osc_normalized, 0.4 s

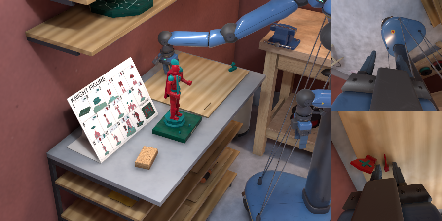R 649 -378 893, -13 -16 -98, -79 61 0, 33. L 133 216 876, -7 0 -100, 0 -100 0, 59. Base. Camera 847 1809 2170, -7 -82 -57, -100 8 1

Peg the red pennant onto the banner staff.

[-0.006, -0.005, -0.032, -0.001, -0.011, -0.001, 1.00, 0.000, 0.000, 0.000, 0.000, 0.000, 0.000, -0.26, 0.000, 0.000, 0.000]
